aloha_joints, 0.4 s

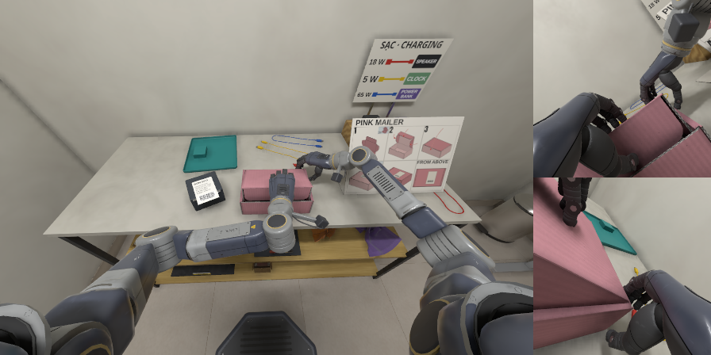R joints 47 61 -72 66 96 -51 -51, 630 -185 58, 20 24 -95, 60 73 31, 45, tips 15 17 124, 21 77 126, 4 77 125, -12 78 121, -28 80 109. L joints 6 48 -84 100 -23 -83 76, 507 -88 116, 59 -9 -80, -79 13 -59, 48, tips 15 -15 124, 21 -79 125, 4 -78 125, -13 -75 122, -27 -75 109. Torso joints 589. Base. Camera 114 -5 590, 69 -3 -73, -4 -100 0
[0.107, 0.835, -1.471, 1.748, -0.399, -1.441, 1.327, 0.50, 0.015, -0.015, 0.124, 0.021, -0.079, 0.125, 0.004, -0.078, 0.125, -0.013, -0.075, 0.122, -0.027, -0.075, 0.109, 0.819, 1.060, -1.257, 1.150, 1.671, -0.892, -0.889, 0.47, 0.015, 0.017, 0.124, 0.021, 0.077, 0.126, 0.004, 0.077, 0.125, -0.012, 0.078, 0.121, -0.028, 0.080, 0.109, 0.589, 0.000, 0.000, 0.000]

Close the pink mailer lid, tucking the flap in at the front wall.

[0.078, 0.851, -1.419, 1.774, -0.269, -1.506, 1.274, 0.34, 0.015, -0.020, 0.124, 0.020, -0.076, 0.125, 0.005, -0.076, 0.125, -0.013, -0.073, 0.121, -0.027, -0.075, 0.109, 0.848, 1.121, -1.243, 1.165, 1.711, -0.918, -0.867, 0.47, 0.015, 0.017, 0.124, 0.021, 0.077, 0.125, 0.004, 0.077, 0.125, -0.012, 0.078, 0.121, -0.028, 0.080, 0.109, 0.587, 0.000, 0.000, 0.000]
